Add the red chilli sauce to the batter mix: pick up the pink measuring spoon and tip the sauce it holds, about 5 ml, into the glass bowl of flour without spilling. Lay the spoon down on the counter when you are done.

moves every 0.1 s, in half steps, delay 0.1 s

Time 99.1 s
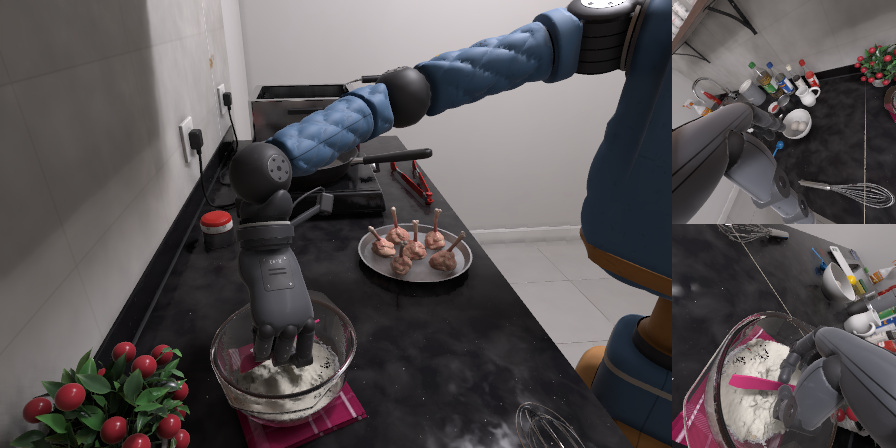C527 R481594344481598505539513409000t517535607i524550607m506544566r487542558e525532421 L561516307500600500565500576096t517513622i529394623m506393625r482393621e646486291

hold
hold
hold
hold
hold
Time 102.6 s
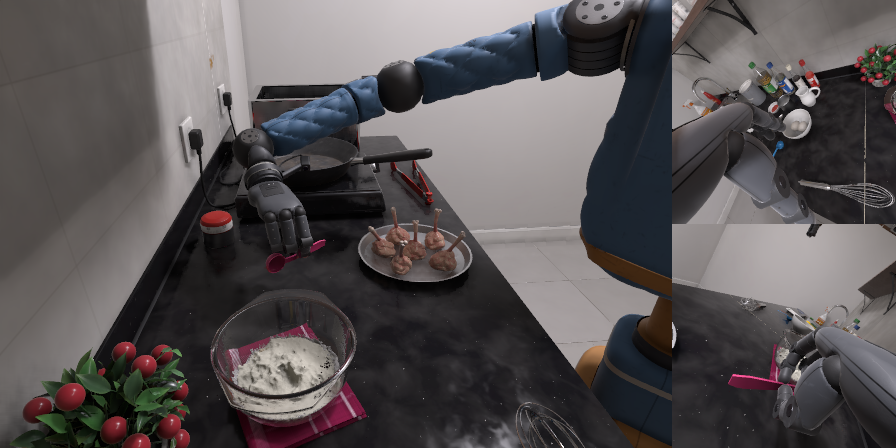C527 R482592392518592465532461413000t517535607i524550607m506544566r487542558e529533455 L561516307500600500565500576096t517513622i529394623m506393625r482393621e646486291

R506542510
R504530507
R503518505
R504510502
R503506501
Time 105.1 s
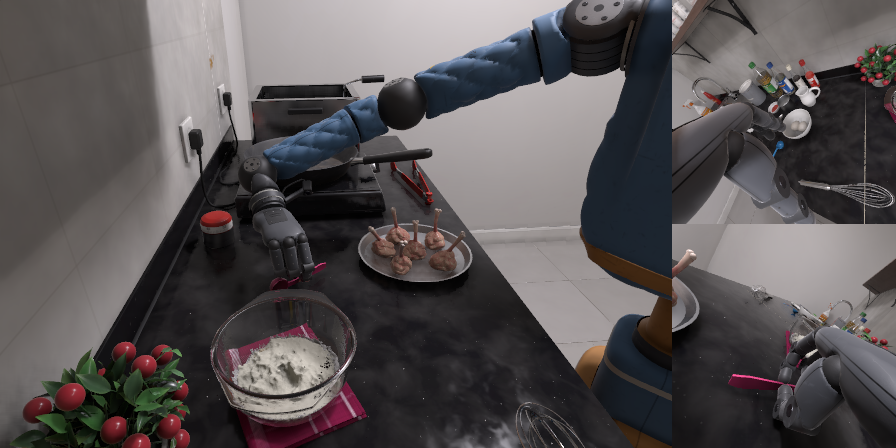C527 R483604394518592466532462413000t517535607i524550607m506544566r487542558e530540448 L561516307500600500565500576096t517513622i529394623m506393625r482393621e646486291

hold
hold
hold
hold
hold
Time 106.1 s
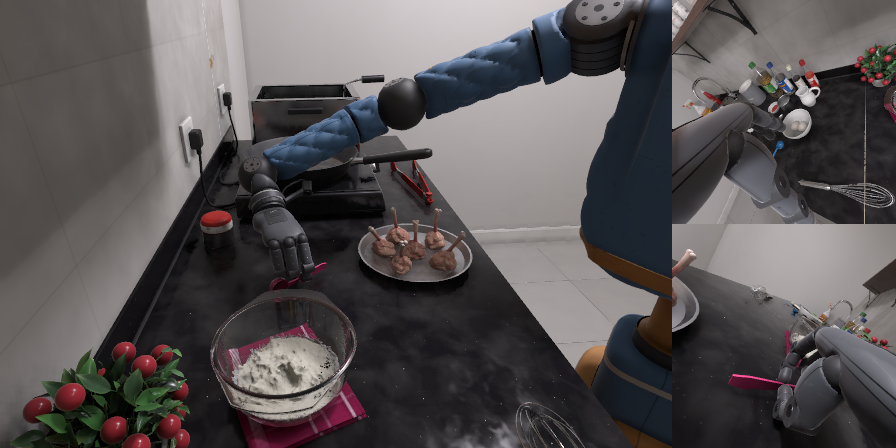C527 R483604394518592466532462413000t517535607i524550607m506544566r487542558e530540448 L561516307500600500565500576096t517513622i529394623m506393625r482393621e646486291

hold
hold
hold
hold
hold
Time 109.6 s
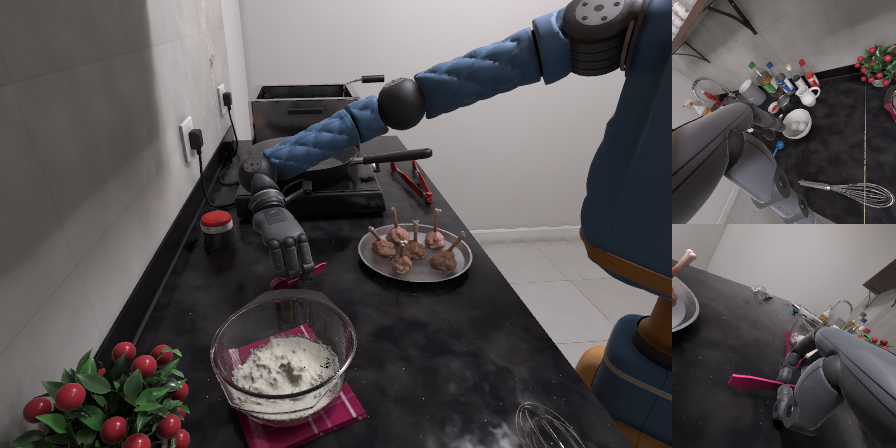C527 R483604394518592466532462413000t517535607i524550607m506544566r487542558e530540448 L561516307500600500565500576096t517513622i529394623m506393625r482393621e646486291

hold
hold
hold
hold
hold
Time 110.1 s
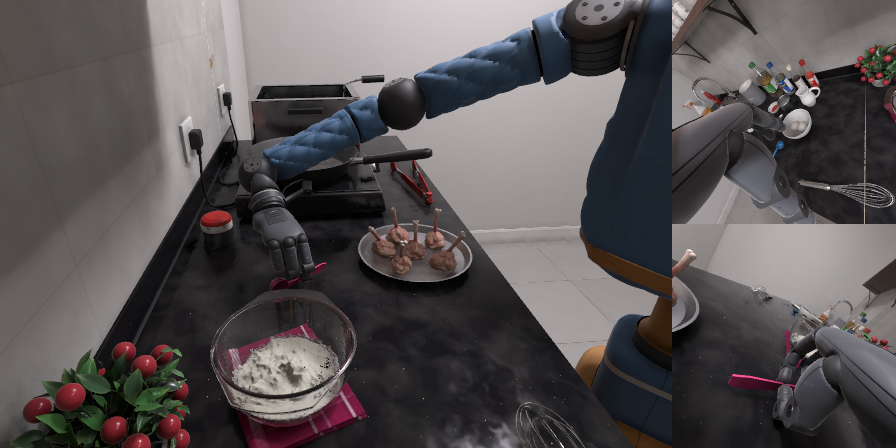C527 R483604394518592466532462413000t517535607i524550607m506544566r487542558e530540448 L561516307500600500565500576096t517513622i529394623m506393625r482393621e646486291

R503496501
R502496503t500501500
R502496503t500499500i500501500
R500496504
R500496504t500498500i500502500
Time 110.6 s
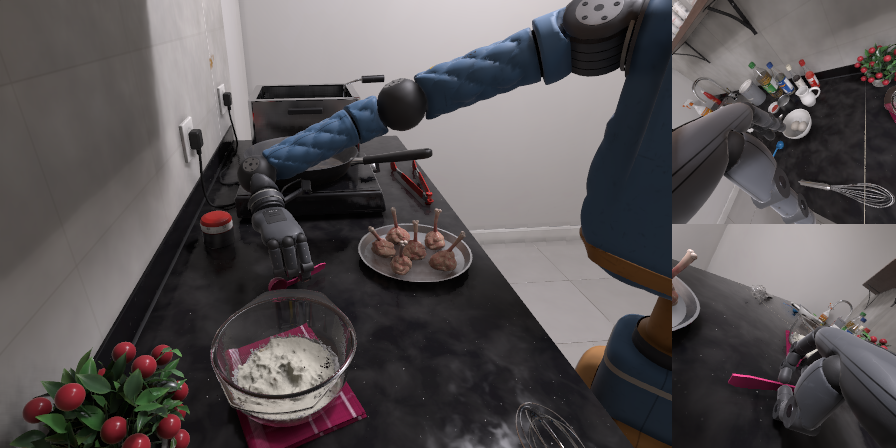C527 R482604395518592466532462413000t517534608i524551607m506544566r487542558e530540447 L561516307500600500565500576096t517513622i529394623m506393625r482393621e646486291

R502494506t500497500i500503500
R502492506t500495500i500506501m500500501r500500501
R500492504t500498500m500499505r500499504
R503488501t500494500i501510501m500500506r500499505
R506482501t500490501i501513501m500500506r500499505
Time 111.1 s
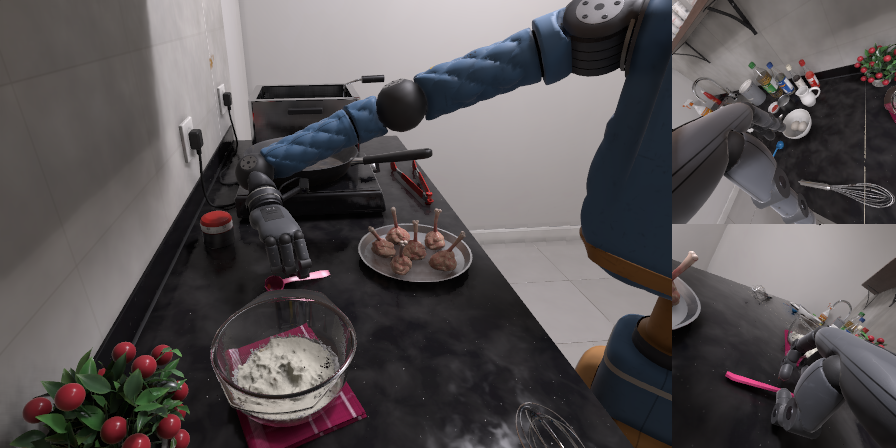C527 R481603396518592466532462413003t517530608i525556608m506544567r487542559e529540446 L561516307500600500565500576096t517513622i529394623m506393625r482393621e646486291

R506472501t500485500i501517501m500500505r500499505
R506460501501500502500t500488501i501514501
R506446501505500504500t501494499m500500502
R507436503509500506500
R512428504514500510500
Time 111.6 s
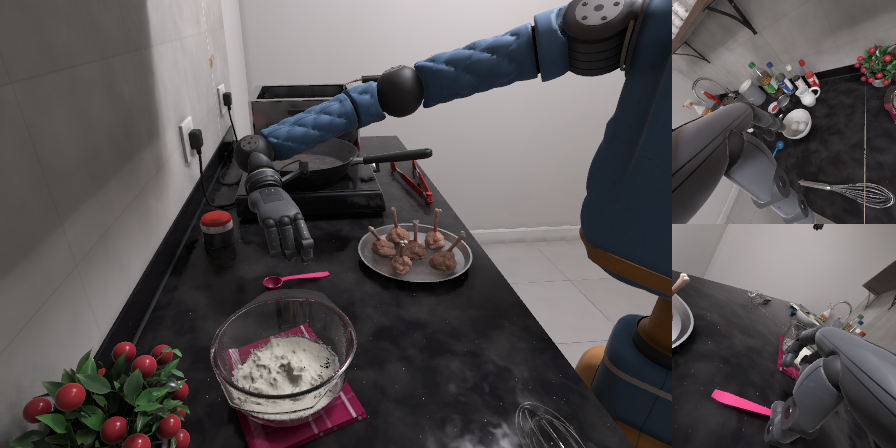C527 R481595396517593467532464413027t517516608i527576609m506543574r487540566e530535454 L561516307500600500565500576096t517513622i529394623m506393625r482393621e646486291

R516424507517500515500
R519424512518500517500
R525428517520500516500
R529436524516500514500
R533446529512500511500
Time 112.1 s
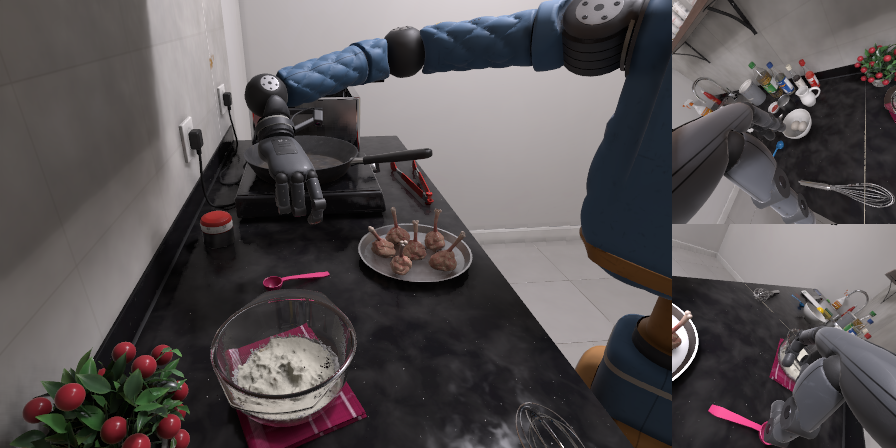C527 R485575400502599484536485408028t518516607i527577609m506544575r487540566e533520469 L561516307500600500565500576096t517513622i529394623m506393625r482393621e646486291

R529462527508500505500
R522476519
R513488509500500500500
hold
hold
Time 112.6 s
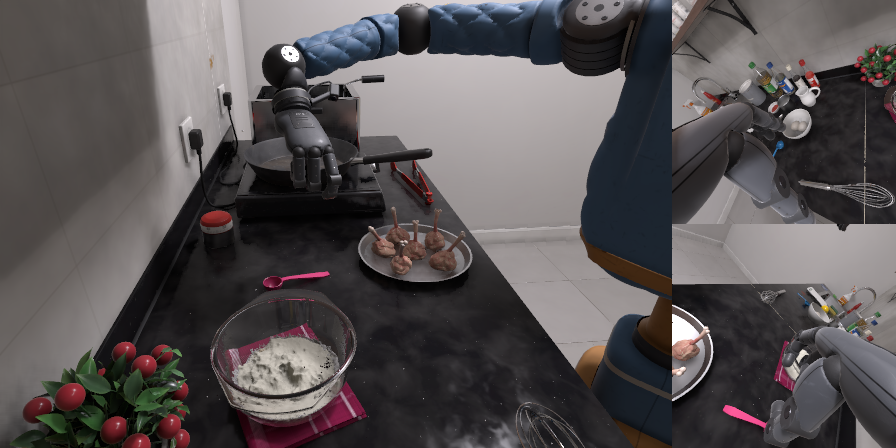C527 R490568405498599489536490407028t518516607i527577609m506544575r487540566e537510478 L561516307500600500565500576096t517513622i529394623m506393625r482393621e646486291

hold
hold
hold
hold
hold
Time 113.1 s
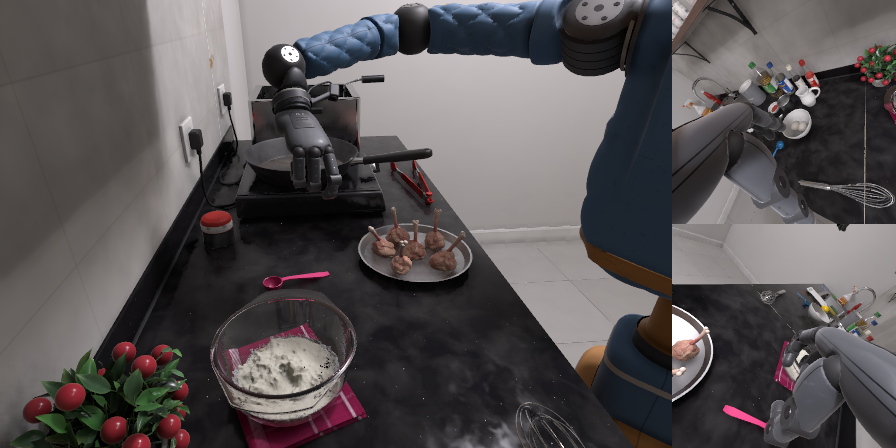C527 R489568405498599489536490407028t518516607i527577609m506544575r487540566e537510478 L561516307500600500565500576096t517513622i529394623m506393625r482393621e646487291

hold
hold
hold
hold
hold
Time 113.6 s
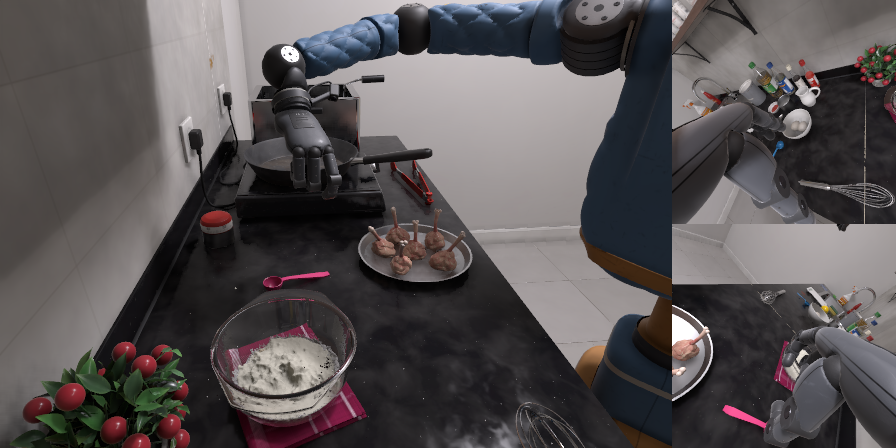C527 R489568405498599489536490407028t518516607i527577609m506544575r487540566e537510478 L561516307500600500565500576096t517513622i529394623m506393625r482393621e646486291

hold
hold
hold
hold
hold
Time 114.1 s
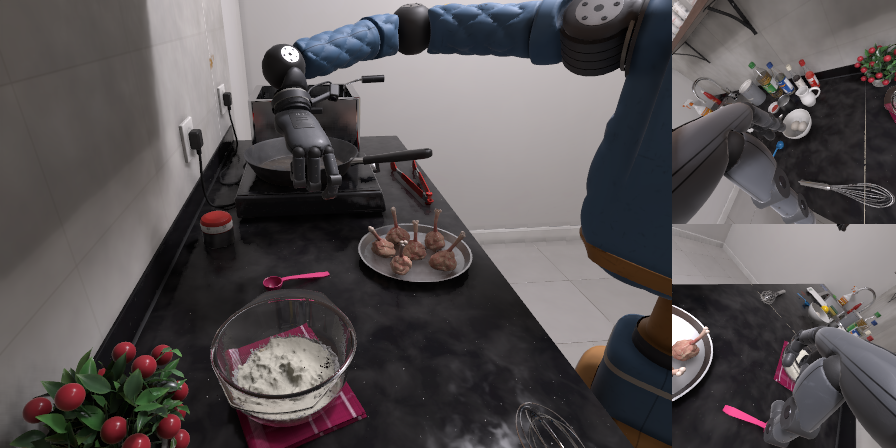C527 R489568405498599489536490407028t518516607i527577609m506544575r487540566e537510478 L561516307500600500565500576096t517513622i529394623m506393625r482393621e646486291

hold
hold
hold
hold
hold
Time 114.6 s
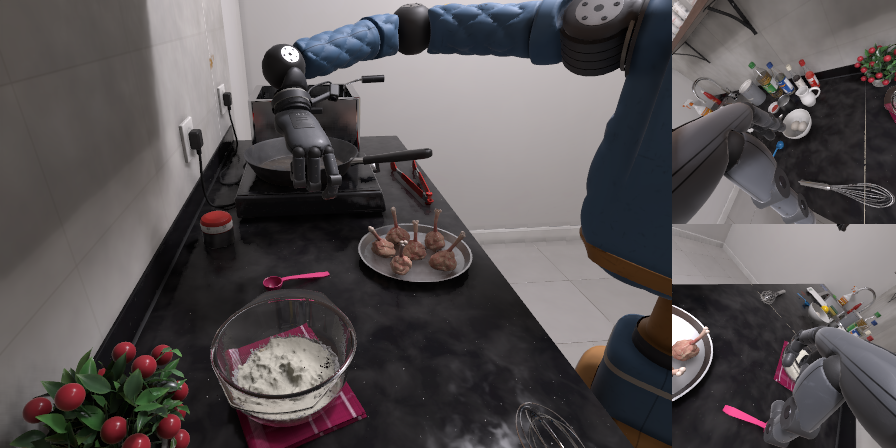C527 R489568405498599489536490407028t518516607i527577609m506544575r487540566e537510478 L561516307500600500565500576096t517513622i529394623m506393625r482393621e646486291

hold
hold
hold
hold
hold
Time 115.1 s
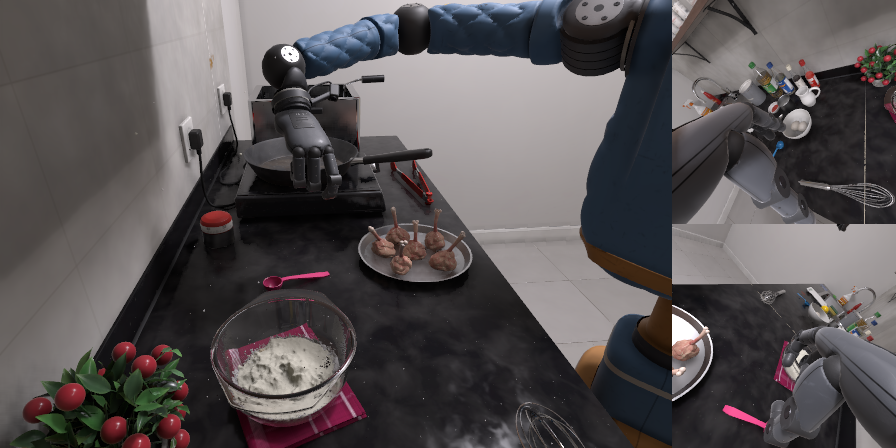C527 R489568405498599489536490407028t518516607i527577609m506544575r487540566e537510478 L561516307500600500565500576096t517513622i529394623m506393625r482393621e646486291

hold
hold
hold
hold
hold
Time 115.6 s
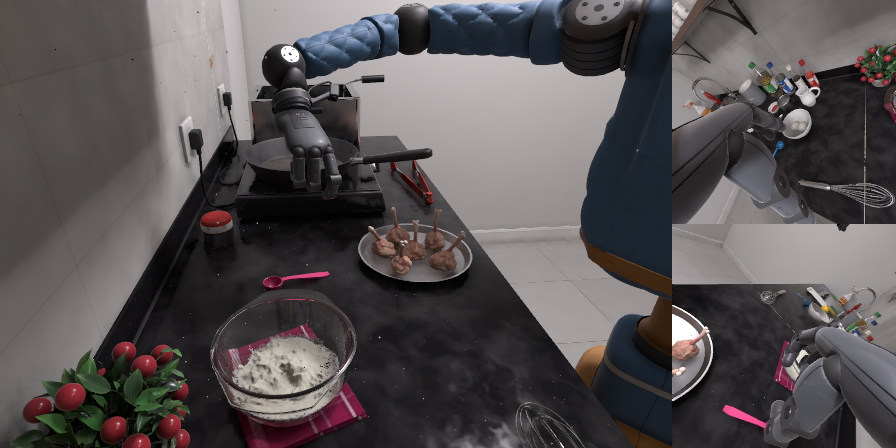C527 R489568405498599489536490407028t518516607i527577609m506544575r487540566e537510478 L561516307500600500565500576096t517513622i529394623m506393625r482393621e646486291

hold
hold
hold
hold
hold
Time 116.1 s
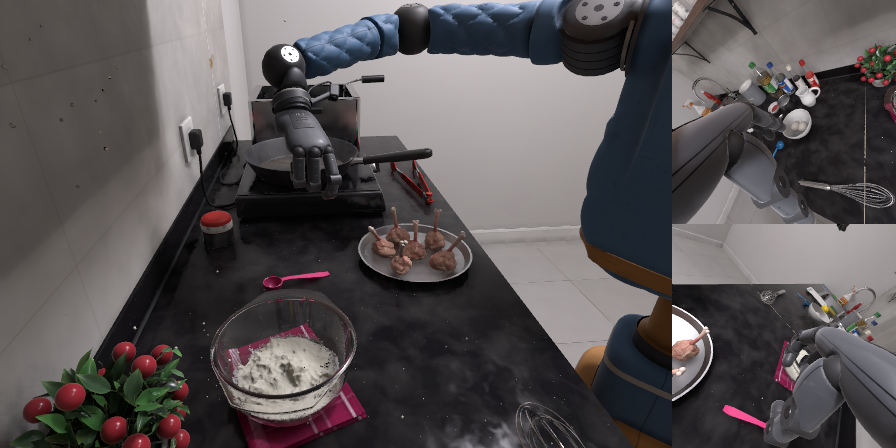C527 R489568405498599489536490407028t518516607i527577609m506544575r487540566e537510478 L561516307500600500565500576096t517513622i529394623m506393625r482393621e646486291

hold
hold
hold
hold
hold
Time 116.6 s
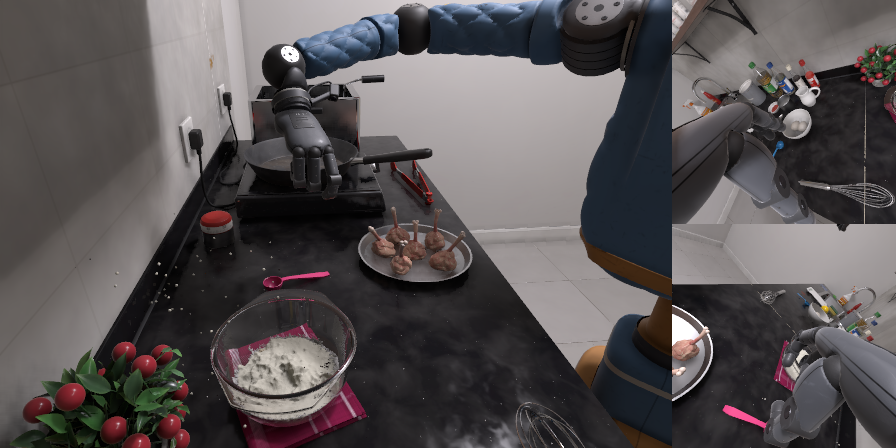C527 R489568405498599489536490407028t518516607i527577609m506544575r487540566e537510478 L561516307500600500565500576096t517513622i529394623m506393625r482393621e646486291

hold
hold
hold
hold
hold
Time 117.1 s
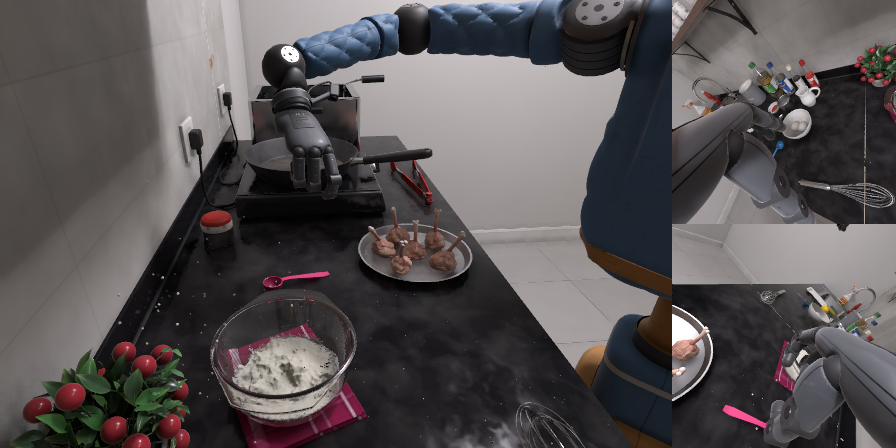C527 R489568405498599489536490407028t518516607i527577609m506544575r487540566e537510478 L561516307500600500565500576096t517513622i529394623m506393625r482393621e646486291

done
